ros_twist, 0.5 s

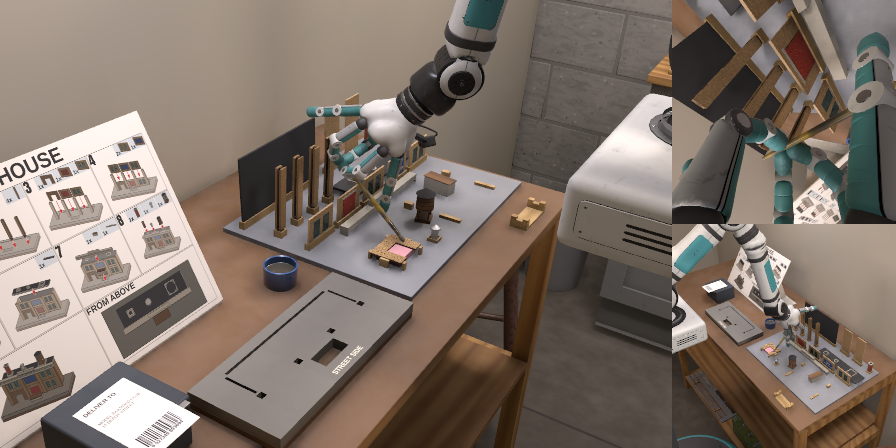R 603 -62 128, 65 25 -72, -18 97 17, 3, tips 0 -8 132, 100 -32 140, 6 8 133, -6 8 133, -100 -33 140. Base. Camera -16 952 690, 45 -74 -49, -84 -54 4

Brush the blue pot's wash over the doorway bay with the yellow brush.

twist: {linear: {x: 0.009, y: 0.000, z: -0.005}, angular: {x: 0.00, y: 0.00, z: 0.00}}
gripper: {position: 0.000}
thumb: {thumb_x: 0.000, thumb_y: 0.000, thumb_z: 0.000}
index: {index_x: 0.000, index_y: 0.000, index_z: 0.000}
middle: {middle_x: 0.000, middle_y: 0.000, middle_z: 0.000}
ring: {ring_x: 0.000, ring_y: 0.000, ring_z: 0.000}
little: {little_x: 0.000, little_y: 0.000, little_z: 0.000}
cmd_vel: {linear: {x: 0.000, y: 0.000}, angular: {z: 0.000}}
